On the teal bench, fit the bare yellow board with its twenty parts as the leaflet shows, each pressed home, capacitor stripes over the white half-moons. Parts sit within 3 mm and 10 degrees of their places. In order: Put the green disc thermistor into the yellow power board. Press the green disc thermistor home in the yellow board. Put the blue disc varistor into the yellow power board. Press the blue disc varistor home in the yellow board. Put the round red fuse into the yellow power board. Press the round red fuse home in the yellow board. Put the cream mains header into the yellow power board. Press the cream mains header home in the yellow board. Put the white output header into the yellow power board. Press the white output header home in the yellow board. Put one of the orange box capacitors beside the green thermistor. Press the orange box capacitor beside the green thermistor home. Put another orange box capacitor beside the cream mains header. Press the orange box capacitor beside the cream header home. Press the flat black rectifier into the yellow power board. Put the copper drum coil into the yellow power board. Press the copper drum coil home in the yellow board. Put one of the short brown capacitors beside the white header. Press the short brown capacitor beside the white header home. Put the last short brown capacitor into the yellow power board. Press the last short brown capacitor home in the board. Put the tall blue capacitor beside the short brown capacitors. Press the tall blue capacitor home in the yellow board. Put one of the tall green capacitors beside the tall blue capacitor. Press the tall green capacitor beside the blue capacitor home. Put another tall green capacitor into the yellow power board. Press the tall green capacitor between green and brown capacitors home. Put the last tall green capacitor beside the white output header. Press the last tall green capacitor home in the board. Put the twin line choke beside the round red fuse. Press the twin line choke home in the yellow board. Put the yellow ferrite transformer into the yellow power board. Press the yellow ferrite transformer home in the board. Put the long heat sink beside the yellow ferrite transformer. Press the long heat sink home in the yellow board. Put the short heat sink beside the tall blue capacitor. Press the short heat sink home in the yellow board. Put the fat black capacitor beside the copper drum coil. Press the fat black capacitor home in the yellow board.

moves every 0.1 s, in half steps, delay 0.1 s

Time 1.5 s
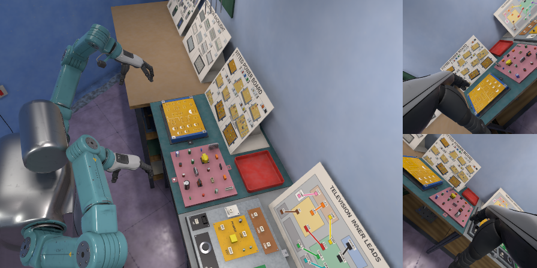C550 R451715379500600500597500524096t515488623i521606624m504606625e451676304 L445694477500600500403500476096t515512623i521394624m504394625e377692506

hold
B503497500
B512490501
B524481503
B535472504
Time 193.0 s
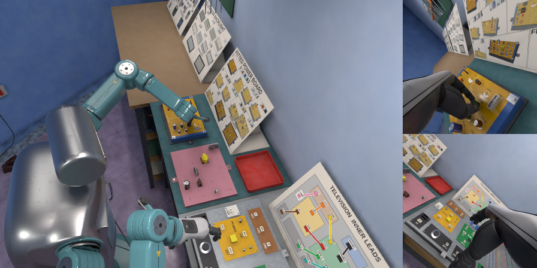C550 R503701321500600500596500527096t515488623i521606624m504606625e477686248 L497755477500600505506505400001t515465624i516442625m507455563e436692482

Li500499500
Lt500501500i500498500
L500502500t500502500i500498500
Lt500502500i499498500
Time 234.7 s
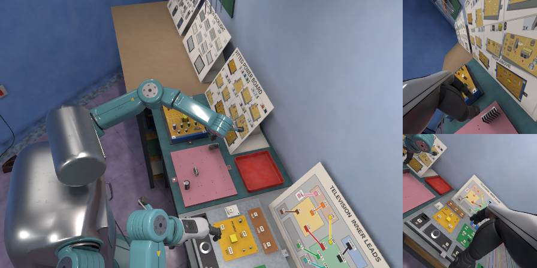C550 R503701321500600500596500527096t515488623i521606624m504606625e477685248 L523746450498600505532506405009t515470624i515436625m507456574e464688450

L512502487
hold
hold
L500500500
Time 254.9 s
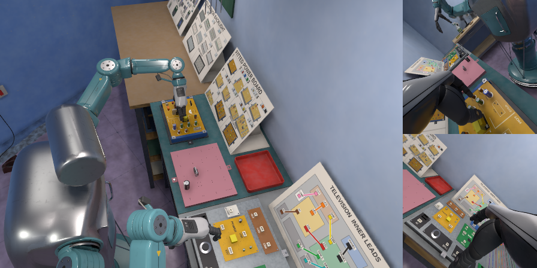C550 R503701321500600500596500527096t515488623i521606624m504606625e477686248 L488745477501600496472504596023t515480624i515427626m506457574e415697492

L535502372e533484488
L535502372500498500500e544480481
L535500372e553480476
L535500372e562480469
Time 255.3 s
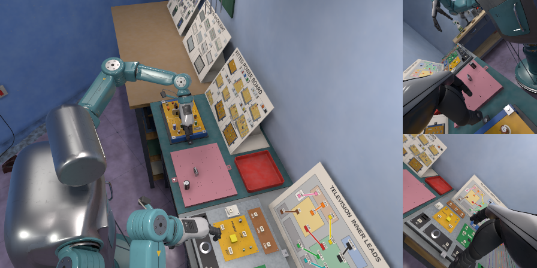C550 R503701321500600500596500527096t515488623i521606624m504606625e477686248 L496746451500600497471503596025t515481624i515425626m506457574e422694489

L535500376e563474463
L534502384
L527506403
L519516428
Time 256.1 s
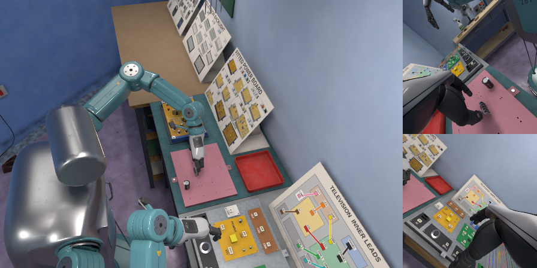C550 R503701321500600500596500527096t515488623i521606624m504606625e477685248 L506748414500600497471503596025t515481624i515425626m506457574e442689477

hold
L502518501
L502534501e504510500
L500542500e504510500
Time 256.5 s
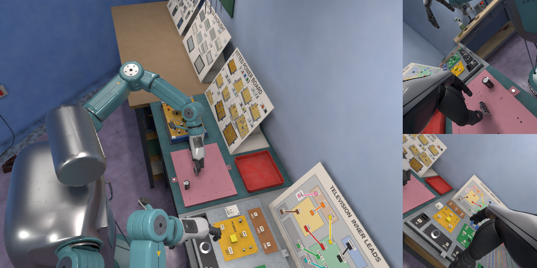C550 R503701321500600500596500527096t515488623i521606624m504606625e477685248 L506749414500600497470503595025t515481624i515425626m506457574e442690477

L498538499
L498530499
L500520500
L500512500
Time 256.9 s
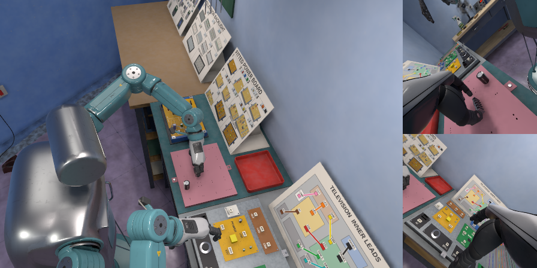C550 R503701321500600500596500527096t515488623i521606624m504606625e477686248 L506757414500600497470503595025t515481624i515425626m506457574e444693477

hold
hold
Lt500497500i500504500
Lt500495500i500506500
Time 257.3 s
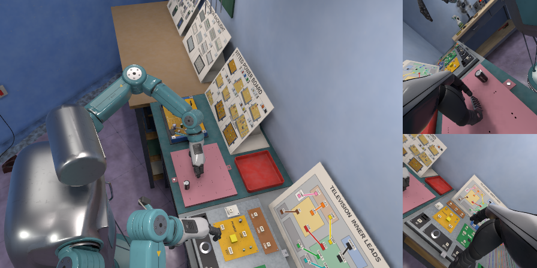C550 R503701321500600500596500527096t515488623i521606624m504606625e477686248 L506758414500600497470503595025t515481624i515426626m506457574e444693477

Lt500495500i500506500
Lt500495500i500506500
Lt500496500i500506500
Lt500499500i500503499
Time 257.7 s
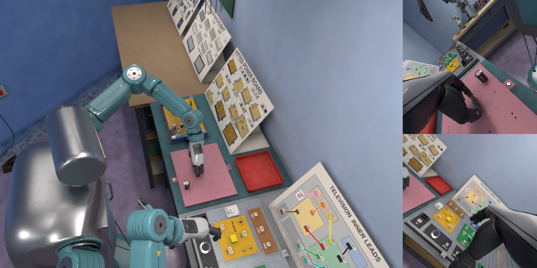C550 R503701321500600500596500527096t515488623i521606624m504606625e477686248 L506758414500600497470503595017t515476624i515431626m506457574e444693477

Lt500492498i501510497m500500498
Lt501482495i502518494m500500497
L500498500t502476492i503522492m500500497
L500490500t502477493m500500497
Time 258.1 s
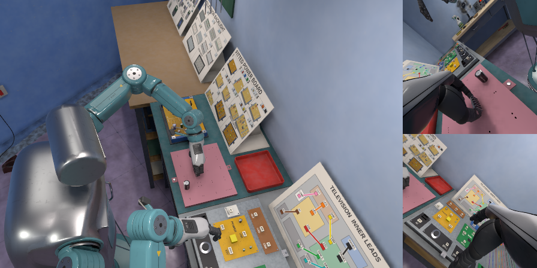C550 R503701321500600500596500527096t515488623i521606624m504606625e477686248 L506758414500600497470503595015t515475624i515434625m506457572e444693477

L500480500t502477493i504523492m500500497
L500466500m500500497
L500458500m500500497
L500470500
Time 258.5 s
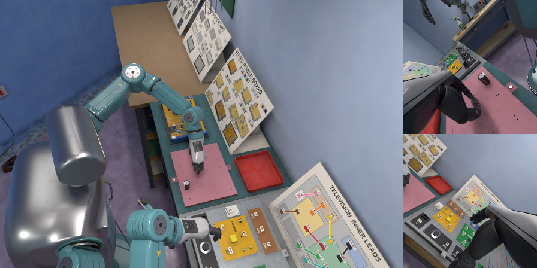C550 R503701321500600500596500527096t515488623i521606624m504606625e477686248 L506753414500600497470503595015t515475624i515434625m506457569e443692477

Lm500500497
hold
L502500501m500500497
hold
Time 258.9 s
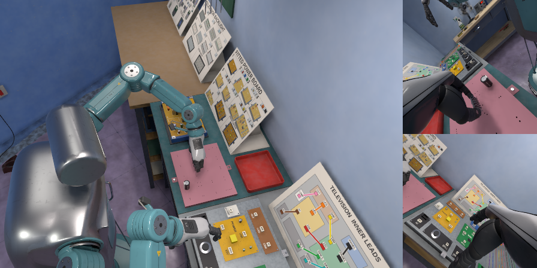C550 R503701321500600500596500527096t515488623i521606624m504606625e477686248 L506751414500600497470503595015t515475624i515434625m506457566e443690477

L500500500
L497492507500492500500m500499499
L492476519500476500500e470472516
L486470533501456498500e446456521
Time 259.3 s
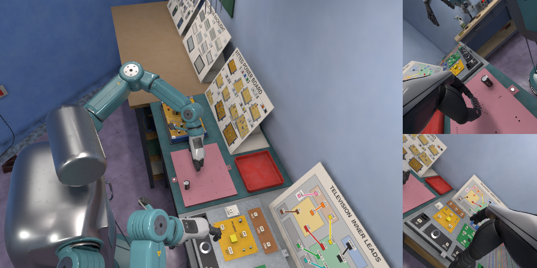C550 R503701321500600500596500527096t515488623i521606624m504606625e477686248 L506750416500600497466503594015t515475624i515434625m506456564e442690478

L479474546500440500500
L478484554500430500500e427464526
L477490556500426500500e428484529
L476494553500426500500e436506530
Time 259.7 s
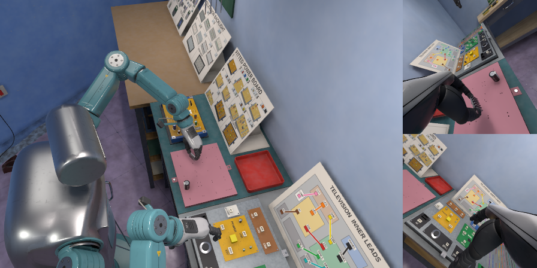C550 R503701321500600500596500527096t515488623i521606624m504606625e477686248 L502745426502600498429503570015t515475624i515434625m506456563e429681483

L478498554500426500500e446518528
L482498555500424500500e458528524
L481498557500424500500
L479500556500424500500
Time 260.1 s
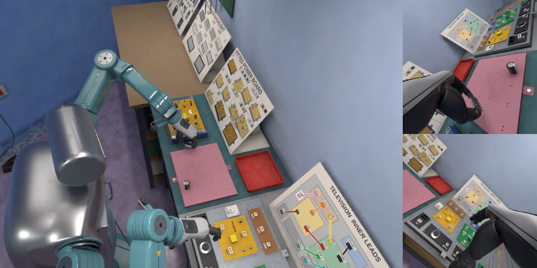C550 R503701321500600500596500527096t515488623i521606624m504606625e477686248 L497744437503600499403503523015t515475624i515434625m506456563e417685488

L477500556500424500500
L479500556502424501500e493508506
L479500556502426501500
L479500556501426503500
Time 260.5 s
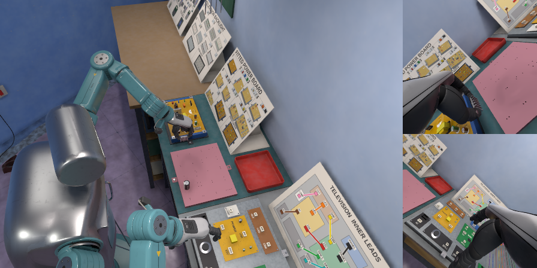C550 R503701321500600500596500527096t515488623i521606624m504606625e477686248 L492744449503600500405503469015t515475624i515434625m506456563e413687490

L477500556501424503500
L477500556501424503500
L477502556501424503500e521486491
L477502556501426503500e522484489
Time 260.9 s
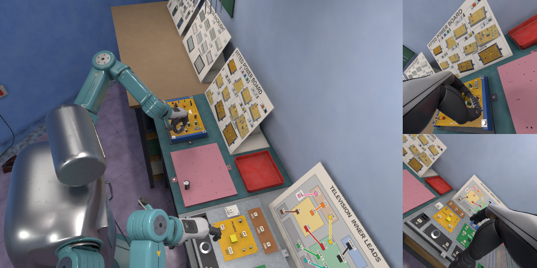C550 R503701321500600500596500527096t515488623i521606624m504606625e477686248 L487744461502600502434503425015t515475624i515434625m506456563e415687490

L480500554502426501500e523490490
L480502554502424501500e523494492
L479504556501424503500e523494490
L477508556499426502500
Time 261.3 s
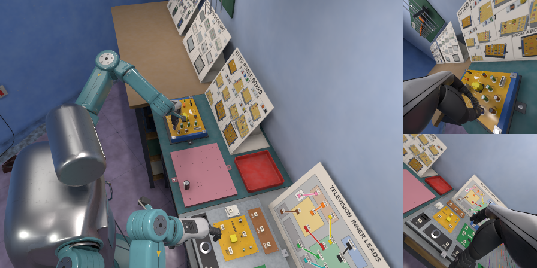C550 R503701321500600500596500527096t515488623i521606624m504606625e477686248 L483744472501600503483503401015t515475624i515434625m506456563e419685488

L479512552499428502500
L483524541501444503500
L493534523502470501500
L497536507502490501500
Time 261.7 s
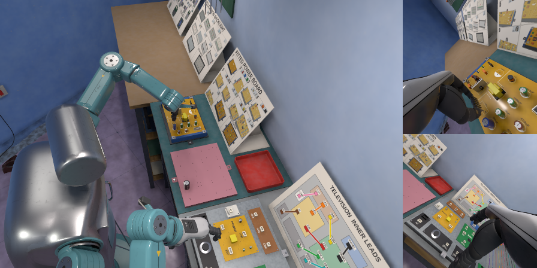C550 R503701321500600500596500527096t515488623i521606624m504606625e477686248 L479748482499600503528503404015t515475624i515434625m506456563e422686487

L497528501
L500516500500500500500
L500510500
L500506500500492500500
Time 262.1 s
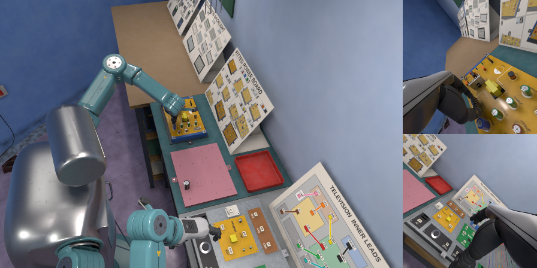C550 R503701321500600500596500527096t515488623i521606624m504606625e477686248 L478753483499600503530503405015t515475624i515434625m506456563e423689488

L500504500500476500500e519494490
L503500499500492500500
L500500500500538500500
L498500499500550500500
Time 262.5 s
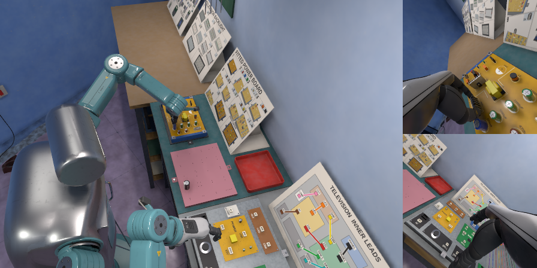C550 R504701321500600500596500527096t515488623i521606624m504606625e477685248 L479754483499600503534503406015t514474624i515434625m506456563e425688487

L498500499500522500500
L502500501500490500500
L502500501500476500500
L500502500500478500500
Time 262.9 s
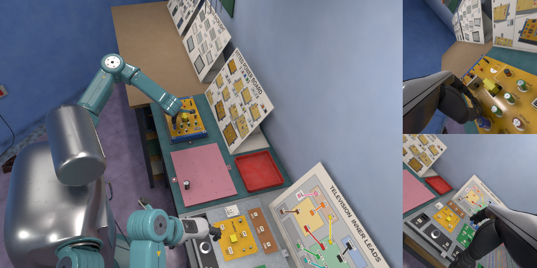C550 R503701321500600500596500527096t515488623i521606624m504606625e477685248 L479754483499600503523503403015t516475624i515434625m506456563e422689488

hold
hold
hold
Lt500488497i502512497
Lt501500500i500501500
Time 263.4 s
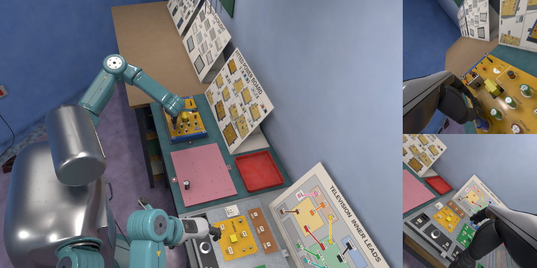C550 R503701321500600500596500527096t515488623i521606624m504606625e477685248 L478754483499600503530503405015t516475624i515434625m506456563e424689488

L500502500t500501500i500499500
Lt500502500i500499500
Lt500502500i500499500
Lt500503500i500498500
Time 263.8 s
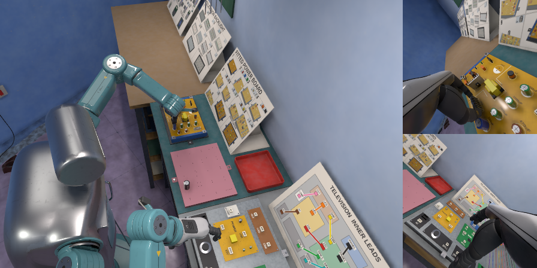C550 R503701321500600500596500527096t515488623i521606624m504606625e477685248 L478754483499600503530503405017t516476624i515431625m506456563e424689488

Lt500505500i500497499
hold
Lt500506500i500499500
Lt500507500
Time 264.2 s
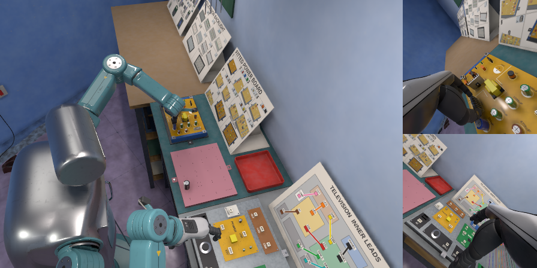C550 R503701321500600500596500527096t515488623i521606624m504606625e477685248 L478754483499600503530503405019t516476624i515428625m506456563e424689488

L501494498500502500500t500507501
L503478499502504501500t500508501
L503472499504506502500t499504501i500505500m500501511
Li500510500
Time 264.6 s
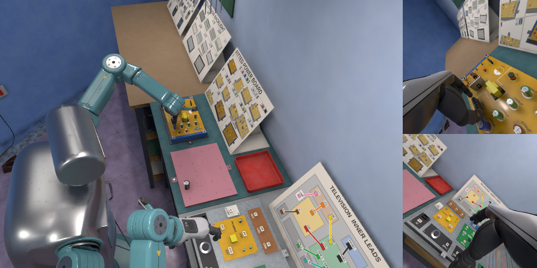C550 R503701321500600500596500527096t515488623i521606624m504606625e477685248 L479751483499600503528504404024t516481624i515429625m506456564e423689488

Li501512500
Lt500497500i501503500
Lt501491499i501503498m500499499
Lt500495500i500504500m500499500
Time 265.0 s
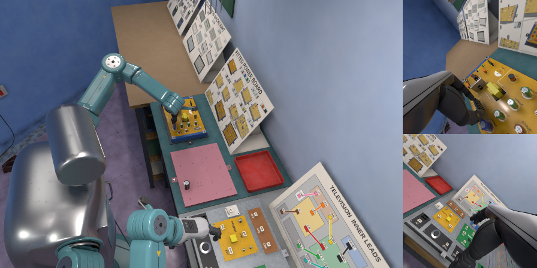C550 R503701321500600500596500527096t515488623i521606624m504606625e477685248 L479750483498600504527505404018t515480624i516438625m506457574e423688487

Lt500492500i500503500
Lt500490501m500500501
Lt500489500i500502500
Lt500499500i500503500
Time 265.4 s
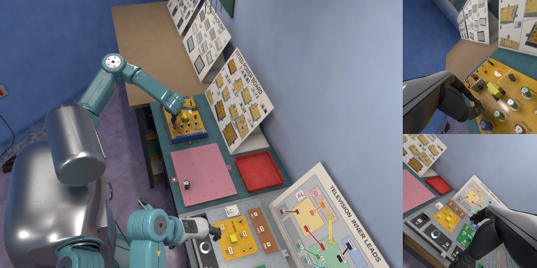C550 R503701321500600500596500527096t515488623i521606624m504606625e477685248 L479750483498600504527505404006t516470625i516441625m506456574e423688487

Lt500497498i501508498m500500498
Lt500499500i500499500m500501500
Lt500495499i500501499
Lt500493499i500503499m500500498
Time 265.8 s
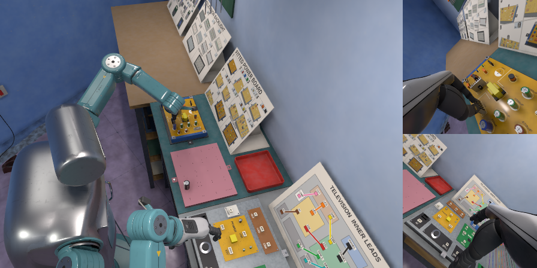C550 R503701321500600500596500527096t515488623i521606624m504606625e477685248 L479750483498600504527505404000t516466624i516445624m506457574e423688487

Lt500491497i501508497m500500497
Li501506498m500500497
Lt499504501i499494502m500500502
Lt500502501i500497501m500500501
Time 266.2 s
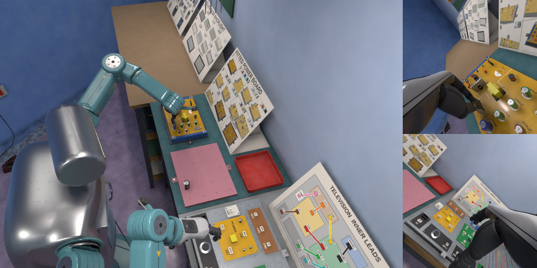C550 R503701321500600500596500527096t515488623i521606624m504606625e477685248 L479750483498600504527505404000t516460622i517449623m506457571e423688487

Li500498501m500500499
Lt501496499i501504499m500500497
L500502500t500502501i499498501m500500502
L500510500t500498500i500501500m500500502e501494498
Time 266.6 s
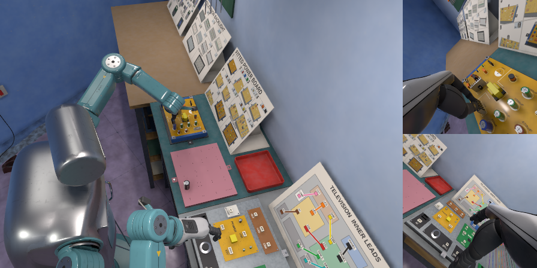C550 R503701321500600500596500527096t515488623i521606624m504606625e477685248 L479750483498600504527505404000t516461623i517447624m507457571e423688487

L500516500t500503501i499496501e500498500
L500518500t500502501m500500502
L499522502
L499526502t499504501i499496501
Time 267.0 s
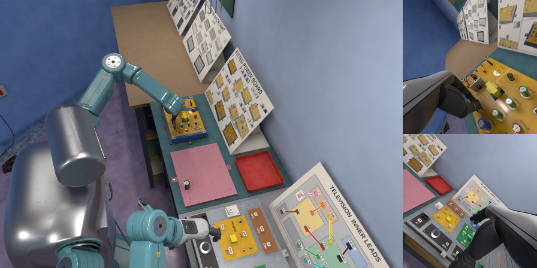C550 R503701320500600500596500527096t515488623i521606624m504606625e477686248 L479751483499600505527505404000t515461623i516445624m507457574e423687487

L498528504t499505502
Lt500506502i499496501
Lt500505502i499497501
Lt501500500i500502499m500500498
Lt501496499i501505498m500500497
L498526504t501497499m500500497
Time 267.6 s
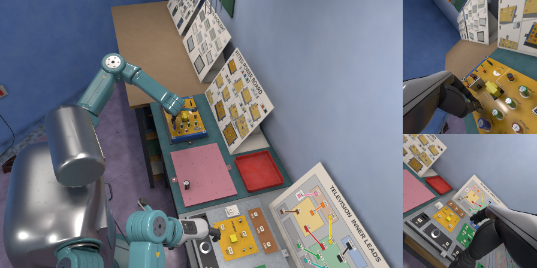C550 R503701320500600500596500527096t515488623i521606624m504606625e477686248 L479751482500600505527505404000t515460623i516445625m507457574e424688487

L498514506t501495499i501506498m500500497
L498498506i501505499
L499484497499502502500t501501500i500499500
L504472480500508500500t500511501i499489501m500500502
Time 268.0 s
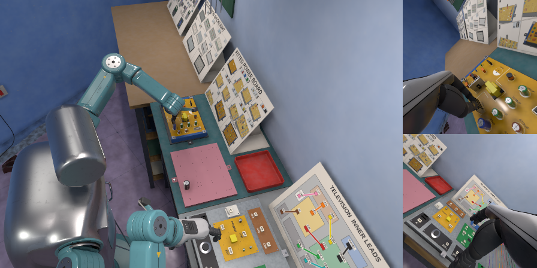C550 R503701321500600500596500527096t515488623i521606624m504606625e477686248 L479751483499600504527504404000t515459623i517448624m507456570e423687487

L509472445500518500500t500518501i498482501m500501503
L518482414500530500500m500500502e536476476
L523492391500538500500t500510501m500500502e552468463
L526498379500542500500
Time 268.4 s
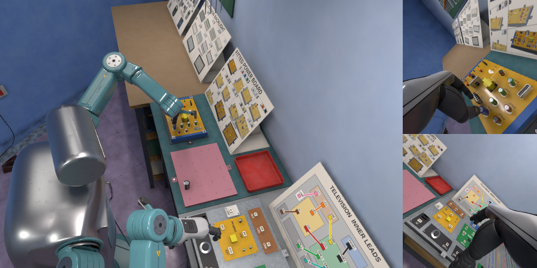C550 R503701321500600500596500527096t515488623i521606624m504606625e477686248 L481746472499600504515504401014t515474624i515432625m507457573e427684485

L526500372500546500500
L526502372497546501500
L526500372497544501500e565478436
L524500372498544499500
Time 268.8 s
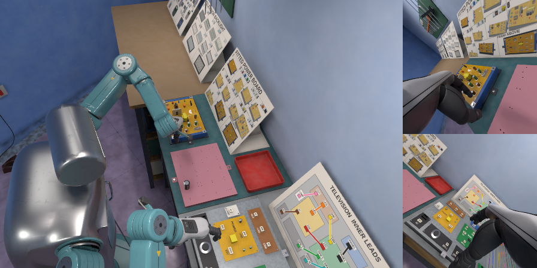C550 R503701321500600500596500527096t515488623i521606624m504606625e477685248 L487746446501600505483505402020t515478625i515429625m507457574e440679474

L526500372498546499500
L525502374497546501500
L525500381497542501500e548494425
L524500389498538499500e539494430
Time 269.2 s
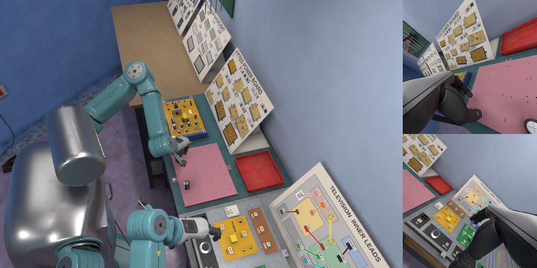C550 R503701321500600500596500527096t515488623i521606624m504606625e477685248 L492746419502600504452504413020t515478625i515429625m507457574e454677459

L519500411498532499500e528496442
L513500436498524499500
L507500466498514499500
L503500488
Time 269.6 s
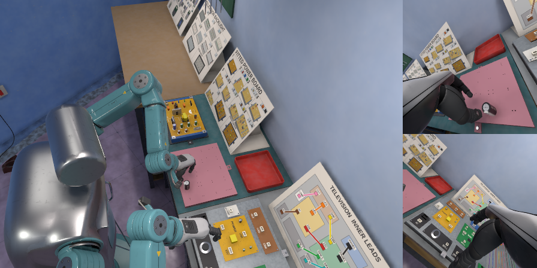C550 R503701321500600500596500527096t515488623i521606624m504606625e477686248 L496746400502600503433504426020t515478625i515429625m507457574e460676446

hold
hold
L499518502
L499536502
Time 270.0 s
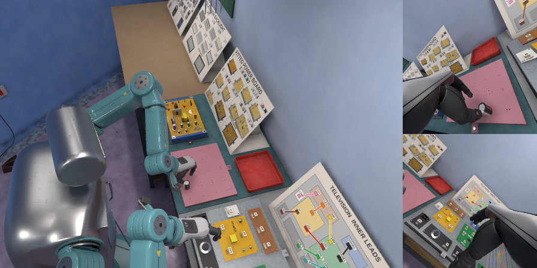C550 R503701321500600500596500527096t515488623i521606624m504606625e477686248 L497746398503600502431503428020t515478625i515429625m507457574e461676445

L500542500
L500538500
L500530500
L500522500
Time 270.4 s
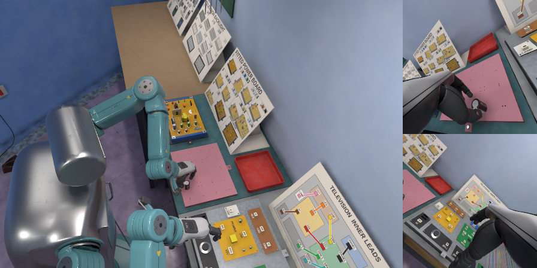C550 R503701321500600500596500527096t515488623i521606624m504606625e477686248 L497754398502600502431503428020t515478625i515429625m507457574e463680445

hold
L500504500
hold
Lt500493500i500503501
hold
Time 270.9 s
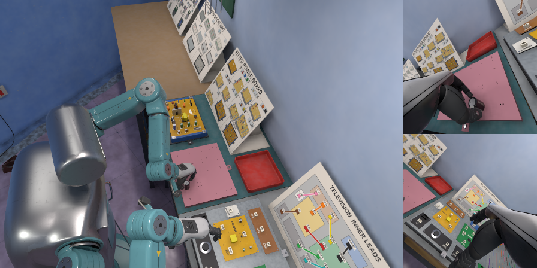C550 R503701321500600500596500527096t515488623i521606624m504606625e477686248 L497756398502600502431503428020t515478625i515429625m507457574e464682444

Lt500493500i500504500
Lt500494500i500507500
Lt500495500i500507500
Lt500499499i500502499
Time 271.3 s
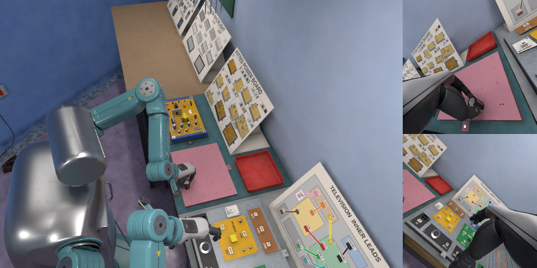C550 R503701321500600500596500527096t515488623i521606624m504606625e477686248 L497756398502600502431503428010t515471625i515434626m507457574e464682444

Lt500493498i501506498m500500499
Lt501486496i502511496m500500497
Lt502483494i503515495
Lt502484495m500500497
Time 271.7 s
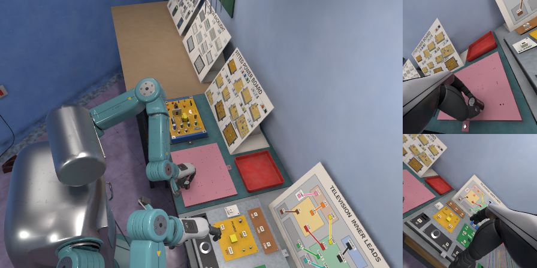C550 R503701321500600500596500527096t515488623i521606624m504606625e477686248 L497756398502600502431503428009t515470625i515435625m507457572e464682445

L500496500t501484495i502515495m500500497
L500486500m500500497
L500472500t502484495m500500497
L500460500
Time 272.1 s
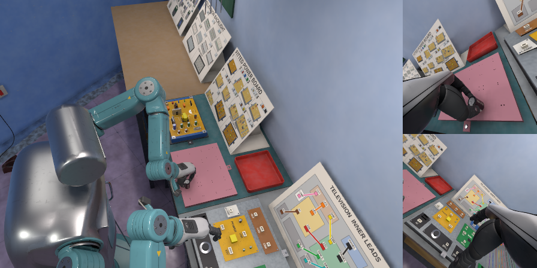C550 R503701321500600500596500527096t515488623i521606624m504606625e477686248 L497754398502600502431503428008t515469624i515435625m507457569e464681445

L500462500m500500497
L500480500
Lm500500497
hold
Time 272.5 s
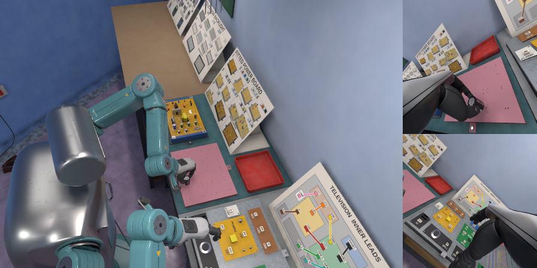C550 R503701321500600500596500527096t515488623i521606624m504606625e477686248 L497749398502600502431503428008t515469624i515435625m507457565e462678446

hold
L501484513m500499499e489488511
L502470533e476478527
L501468565500498500500
L502478596
